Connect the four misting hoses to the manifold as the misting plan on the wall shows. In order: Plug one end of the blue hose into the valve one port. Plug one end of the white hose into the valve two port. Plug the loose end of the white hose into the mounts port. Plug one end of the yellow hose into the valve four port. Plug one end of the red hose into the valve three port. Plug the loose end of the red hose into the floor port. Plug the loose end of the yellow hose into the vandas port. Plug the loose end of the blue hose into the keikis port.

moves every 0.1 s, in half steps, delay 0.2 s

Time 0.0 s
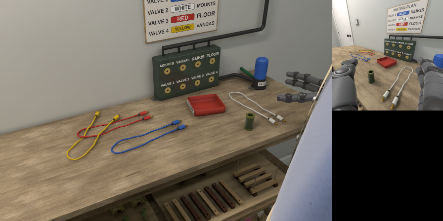C531 R604625487412507546546503589153t500408677i515590678m485590678e689612337

R497498499
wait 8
Rt500501500i500499500m500499500
R493498499499500498500t500509500i500491500m500491500
R486500498497500495500t500512500i500488500m500488500
R474502497497500488500t500511500i500489500m500489500
R462502496497500484500t500509499i500490499m500490499
R447504497494502478500t500507500i500489500m500489500
R436506496492502475500t500506500i500489500m500489500
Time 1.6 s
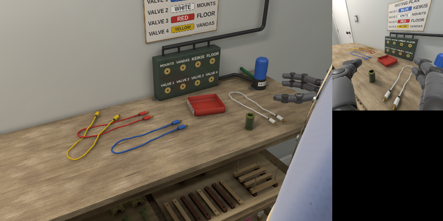C531 R599626487412515546547502588132t500422677i515576679m485576679e690612338

R424506495493500472500t500506500i500489500m500489500
R413506495494498470500t500507500i500489500m500489500
R404506495495498467500t500507500i500489500m500489500
R402506494495496467500t500508500i500489500m500489500
R401506492499494465500t500508500i500488500m500488500
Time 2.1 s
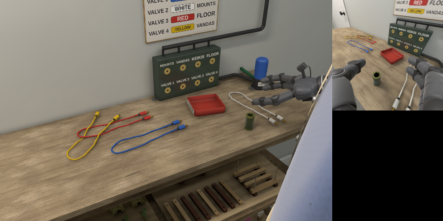C531 R578629486420540544546494589106t500432677i515560678m485560678e690613350

R402506494501490462500t500509500i500488498m500488498
R402504494505486460500t500509499i500488492m500488492
R404502495509482460500t500509499i500488486m500488486
R411498494512476461500t500509500i500488484m500488484
R419496493512470461500t500511495i500489489m500489489
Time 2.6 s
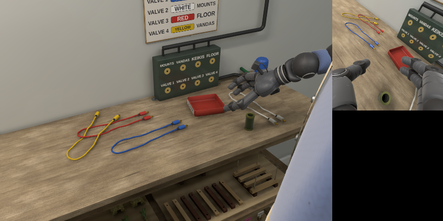C531 R551632484434565539531476592074t500445676i515541671m485541671e686613383

R428494493513468463500t500512490i500490495m500490495
R440496496513470467500t500512485i500490498m500490498e457462641
R446496495513470472500t500512486i500494499m500494499
R448494494511470472500t500510491i500495499m500495499e454446629
R453494494510472475500t500508496e462428632
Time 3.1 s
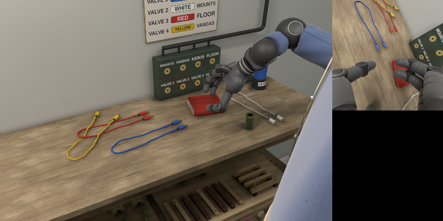C531 R531632483449580532491457590038t500464661i515525660m485525660e674604424

R461496497506474479500t500506499i500498500m500498500e457438605
R462494496504474480500t500505500
R462494494504476480500t500506500
R463496493504478480500t500504499i500499499m500499499e435468567
R469496495501482484500t500501500i500500501m500500501e452448570
